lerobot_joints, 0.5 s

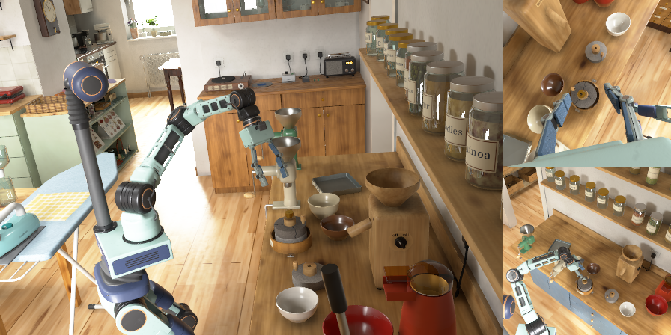R joints -39 62 -115 100 54 80 7, 447 -256 268, 10 -44 -89, -98 -19 -1, 77. Torso joints 323. Base. Camera -243 -1620 929, 38 85 -38, 89 -44 -10
{"j1.pos": -39.2, "j2.pos": 62.1, "j3.pos": -115.0, "j4.pos": 99.8, "j5.pos": 54.2, "j6.pos": 80.0, "j7.pos": 7.3, "grip.pos": 56, "t1.pos": 323.5, "forward.pos": 0.0, "left.pos": 0.0, "turn_left.pos": 0.0}

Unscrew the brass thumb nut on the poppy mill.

{"j1.pos": -26.6, "j2.pos": 65.6, "j3.pos": -111.5, "j4.pos": 92.4, "j5.pos": 62.7, "j6.pos": 94.4, "j7.pos": 55.7, "grip.pos": 45, "t1.pos": 323.6, "forward.pos": 0.0, "left.pos": 0.0, "turn_left.pos": 0.0}
